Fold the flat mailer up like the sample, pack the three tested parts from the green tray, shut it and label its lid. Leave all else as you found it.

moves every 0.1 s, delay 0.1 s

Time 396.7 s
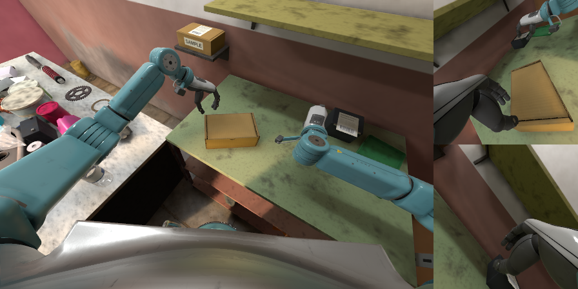C557 R586600342547573549532434568034t515522625i521571626m504571625e612572255 L486598358507599488413500450036t515478624i521427625m504427625e418570300 E504557

R548508479504508495500
R547510480505507495500
R545513482505506496500
R538516488505505496500
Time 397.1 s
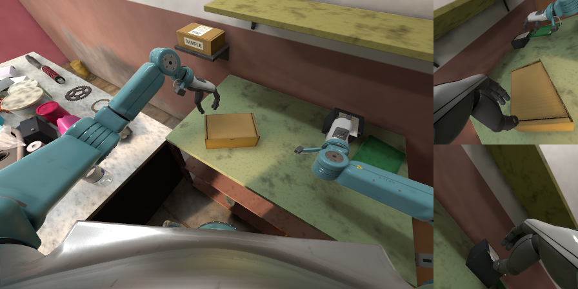C557 R607604333557566548533427560034t515522625i521571626m504571625e619567244 L486598358507599488413500450037t515479624i521427625m504427625e418570300 E504557

R529519498504503497500e500501498
R519518505503502498500
R509512506503501498500
R503506504
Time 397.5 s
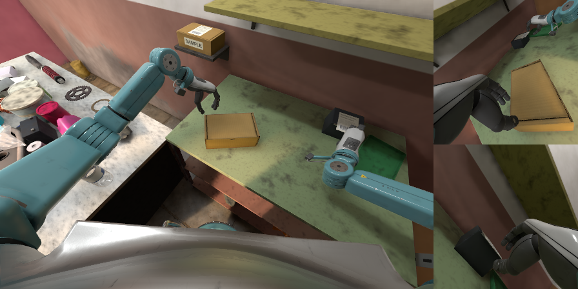C557 R621611331563560549533422553034t515522625i521571626m504571625e620567242 L486598358507599488413500450037t515479624i521427625m504427625e418570300 E504557

hold
hold
hold
R500500501t501507500i500494500m500495500
R501500502
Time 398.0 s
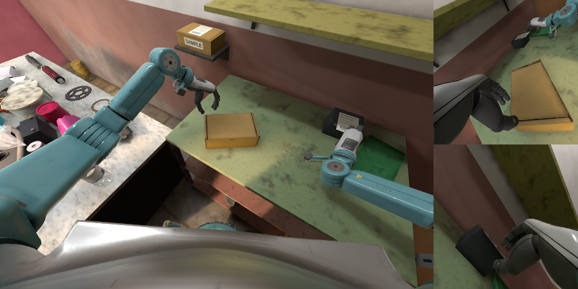C557 R621612332563559550532421553034t515522625i521571626m504571625e619568242 L486598358507599488413500450037t515479624i521427625m504427625e418570300 E504557

R503500506t500507500i500494500m500495500
R505501510t500506500i500494500m500495500
R506501511t500505500i500494500m500495500
R506500511t500505500i500494500m500494500
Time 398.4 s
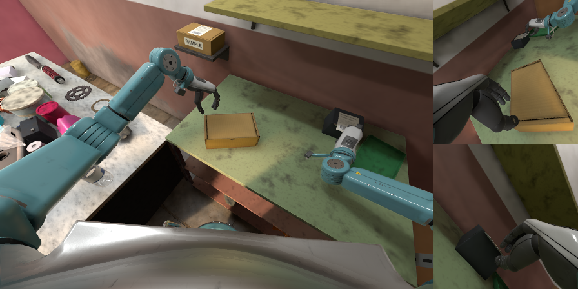C557 R623612335563559550532421553018t515531625i521563626m504564626e619568243 L486598358507599488413500450037t515479624i521427625m504427625e418570300 E504557

R506500511t500505500i500493500m500494500
R505500509500501500500t500505500i500493500m500494500
R502500506t500505500i500497500m500494500
R502501503t500506500i500501500m500494500
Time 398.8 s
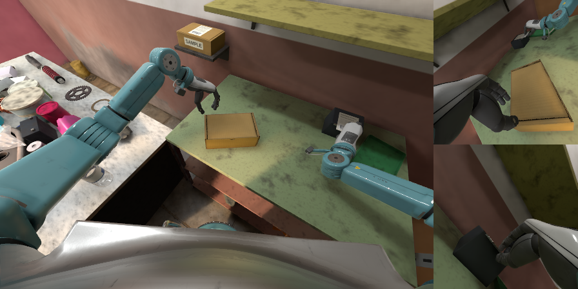C557 R625612339564559549532421552005t515536625i521555626m504557626e618569245 L486598358507599488413500450037t515479624i521427625m504427625e418570300 E504557

R502502502t500503499i500498499m500499499
Rt501508497i500492498m500499499
hold
R501501501m500499499
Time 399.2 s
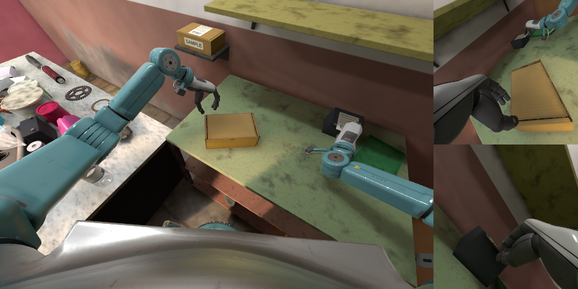C557 R625612340564559550532421552002t515537625i521554626m504553625e618569246 L486598358507599488413500450037t515479624i521427625m504427625e418570300 E504557

R501498501
R501493502t500509498
R502485503t500510497
R503479505t501510497i499493497m500499500
